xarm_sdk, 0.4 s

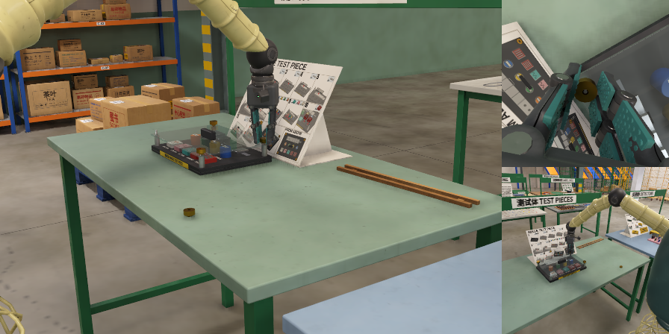R 913 -122 78, 0 0 -100, -49 87 0, 22. Base. Camera -302 -1289 466, 68 68 -27, 70 -71 -3
arm.set_servo_cartesian([912.9, -121.8, 78.0, -180.0, -0.3, -151.0])
arm.set_gripper_position(170)
base.move(0.0, 0.0, 0.0)

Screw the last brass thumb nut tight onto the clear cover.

arm.set_servo_cartesian([913.8, -121.4, 77.6, -179.9, -0.2, -151.7])
arm.set_gripper_position(280)
base.move(-0.1, 0.0, 0.0)
